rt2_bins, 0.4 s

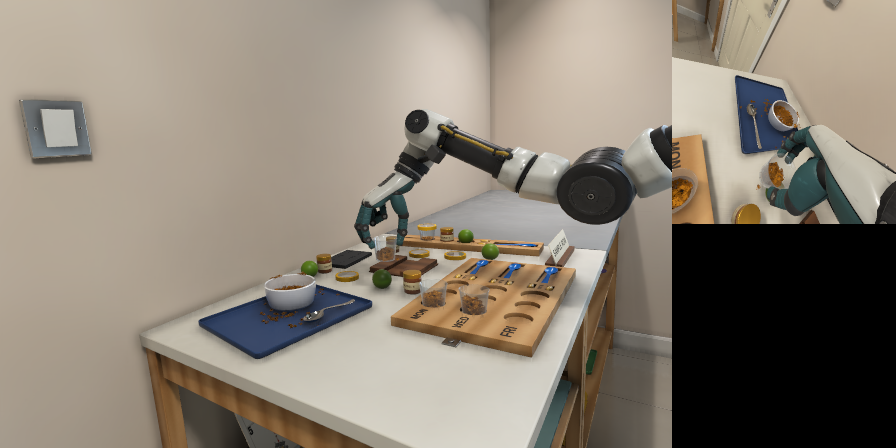R 647 -351 119, 0 0 -100, 87 50 0, 41, tips 15 17 124, 24 74 125, 6 73 125, -11 43 56, -22 42 51. Base. Camera 346 428 316, 46 -87 -18, -89 -45 -7

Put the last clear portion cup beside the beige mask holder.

0 60 149 128 128 127 152 185 128 128 128 128 128 128 128 128 128 128 128 128 128 128 128 128 128 128
